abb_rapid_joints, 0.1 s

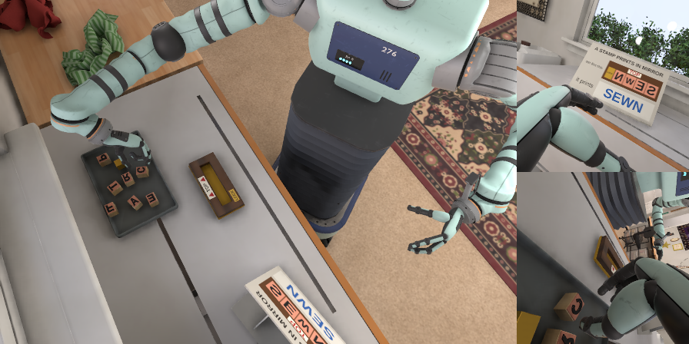R joints 47 55 -17 53 149 -133 -89, 513 -403 845, 29 27 -92, -63 78 3, 22, tips 13 15 104, 13 63 105, 5 37 62. L joints -33 41 11 132 108 -27 17, 328 272 882, 33 -87 -36, -94 -33 -9, 81, tips 13 10 103, 18 -89 104, 3 -89 105. Torso joints 218. Base. Camera 731 44 1673, -39 -18 -90, -50 87 4
T_ROB_R: MoveAbsJ [46.6,55.4,-17.1,52.8,149.1,-133.1,-89.1], vmax, fine, tool0;
T_ROB_R: g_MoveTo 21.8;
T_ROB_R: Set_thumb [12.9,15.3,104.4];
T_ROB_R: Set_index [13.0,62.9,105.3];
T_ROB_R: Set_middle [5.1,36.6,62.4];
T_ROB_L: MoveAbsJ [-32.8,40.8,10.6,131.7,107.9,-26.8,17.2], vmax, fine, tool0;
T_ROB_L: g_MoveTo 80.6;
T_ROB_L: Set_thumb [12.7,10.3,103.3];
T_ROB_L: Set_index [17.8,-89.0,104.3];
T_ROB_L: Set_middle [3.4,-89.5,105.3];
Set_torso [218.0];
Set_base [0.0,0.0,0.0];

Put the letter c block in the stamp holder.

T_ROB_R: MoveAbsJ [46.3,53.9,-16.6,50.8,146.6,-132.2,-91.4], vmax, fine, tool0;
T_ROB_R: g_MoveTo 22.0;
T_ROB_R: Set_thumb [12.9,15.2,104.4];
T_ROB_R: Set_index [12.9,63.0,105.3];
T_ROB_R: Set_middle [5.0,35.9,62.5];
T_ROB_L: MoveAbsJ [-32.7,40.9,10.6,131.7,107.9,-26.8,17.3], vmax, fine, tool0;
Set_base [0.0,0.1,0.0];
